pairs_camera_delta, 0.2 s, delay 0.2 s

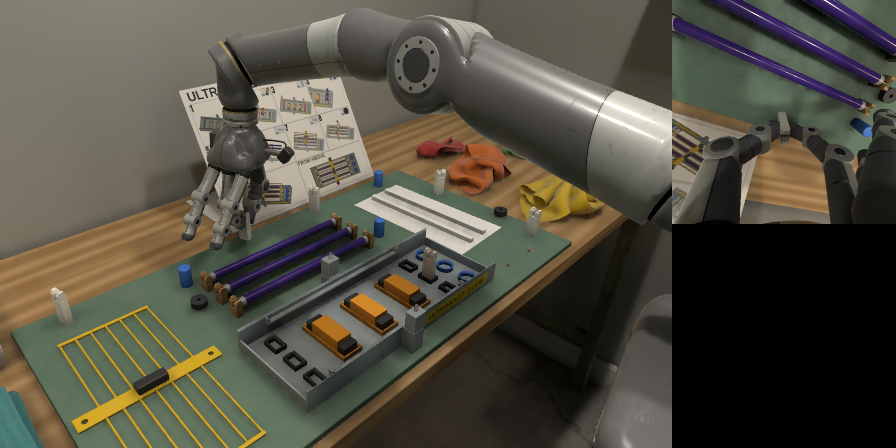R -173 -15 988, -5 89 44, -46 38 -81, 5, tips 0 -16 174, 30 117 163, 0 13 177, -30 116 164. Base. Camera 565, 1 -86 -50

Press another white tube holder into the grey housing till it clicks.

position x=+9 y=-32 z=-50 rotation rx=-0.3 ry=+1.7 rz=+0.8 grip=-5 thumb thumb_x=+0 thumb_y=+26 thumb_z=-14 index index_x=+0 index_y=-13 index_z=+9 middle middle_x=+0 middle_y=-40 middle_z=-25 ring ring_x=+0 ring_y=-13 ring_z=+8 | base forward=+0 left=+0 turn_left=+0.0
